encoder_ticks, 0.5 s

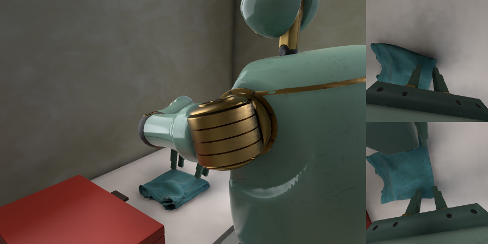R joints 84 37 -97 128 82 -91 123, 395 -84 832, 21 17 -96, 0 -99 -17, 29. L joints 83 -14 -85 52 106 -117 -75, 508 -81 830, 0 16 -99, 0 -99 -16, 28. Torso joints 271. Base. Camera -160 602 1312, 65 -70 -32, -74 -67 -3
2998,2466,943,3506,2986,1012,3452,29,2989,1884,1082,2638,3258,713,1200,28,271,0,0,2048

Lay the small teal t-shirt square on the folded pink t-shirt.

2995,2482,945,3511,2980,1021,3439,29,2989,1863,1081,2608,3253,713,1191,30,271,0,0,2048
